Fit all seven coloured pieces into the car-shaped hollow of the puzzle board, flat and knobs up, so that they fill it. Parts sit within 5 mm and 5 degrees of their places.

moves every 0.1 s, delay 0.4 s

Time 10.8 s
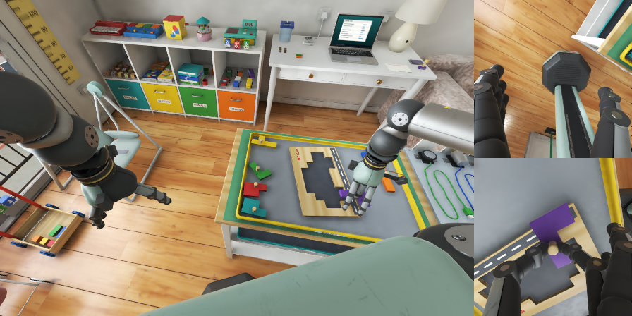C552 R601653331508599489456494410006t500487644i523579645m500511645r477579645e633557283 L435610296500600499597501525126t500576645i523426647m500426647r477426647e373515264

R481498513500474500500e490501521
R477499515500468500500e488501523
R473499518501462500500
R471499519501460500500e485500525
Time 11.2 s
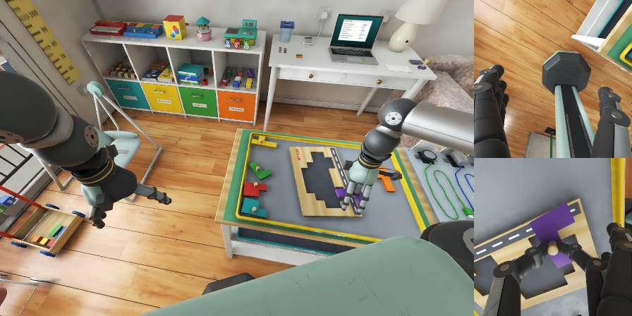C552 R598653333510599491471494404006t500487644i523579645m500511645r477579645e632557285 L435610296500600499597501525126t500576645i523426647m500426647r477426647e373515264

R471499518500460500500e484492526
R472498519501461500500e483489525
R473498519501462500500
R474499517501463500500
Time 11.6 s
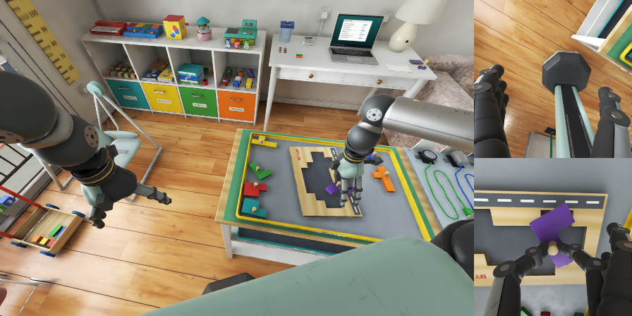C552 R587653341513599497525494403006t500487644i523579645m500511645r477579645e626558297 L435610296500600499597501525126t500576645i523426647m500426647r477426647e373515264

R477500515500466500500
R482501512500474500500
R487504508501481500500
R493509504501490500500
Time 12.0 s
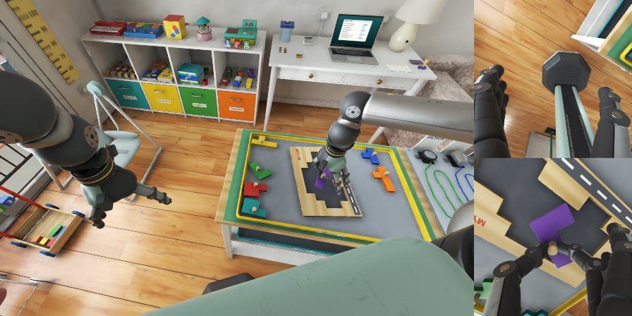C553 R575653350512599505574494433006t500487644i523579645m500511645r477579645e620555305 L435610296500600499597501525126t500576645i523426647m500426647r477426647e374514264

R497511501500496500500
R499510499
R500507499
R500503499
